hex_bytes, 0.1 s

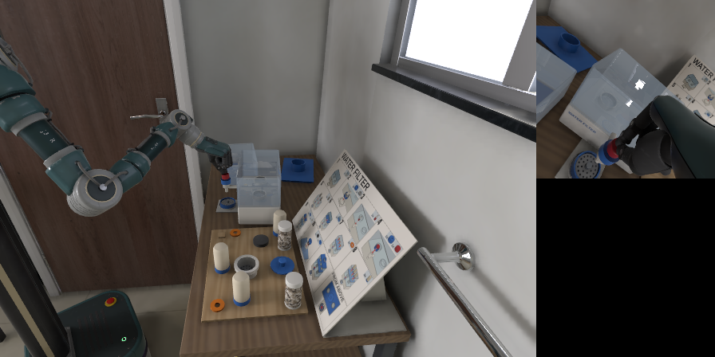R -151 479 918, 15 99 4, 98 -15 11, 0, tips 13 42 123, 19 51 125, 6 44 69, -9 40 62, -21 39 56. Base. Camera 628, 0 49 87, 100 0 0

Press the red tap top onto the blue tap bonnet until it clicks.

80581080F800800800FF3800800800800800800800800800800800800800800800800800800
